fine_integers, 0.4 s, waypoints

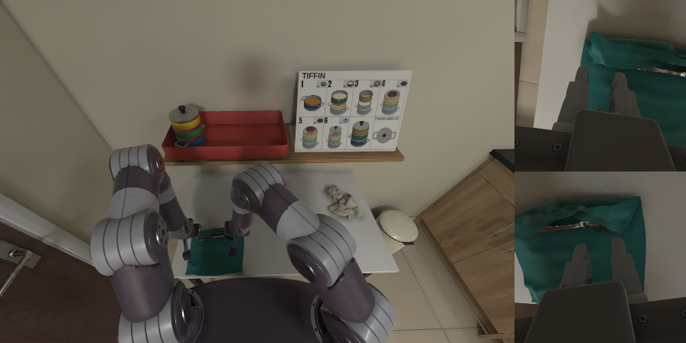R 377 103 99, 25 24 -94, 7 -97 -23, 25. L 372 277 101, 32 9 -94, 7 -100 -7, 25. Base. Head 0 48. Camera 21 2 891, 67 0 -74, 0 -100 0
37678,10332,9918,-28787,-654,-3814,2468,37239,27704,10119,-30175,-852,-5020,2454,0,0,0,-12,8380

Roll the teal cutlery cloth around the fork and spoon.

39532,10810,9854,-29305,-677,-3177,3768,38831,27611,10002,-30514,-896,-4215,3754,0,3,1,-15,8378
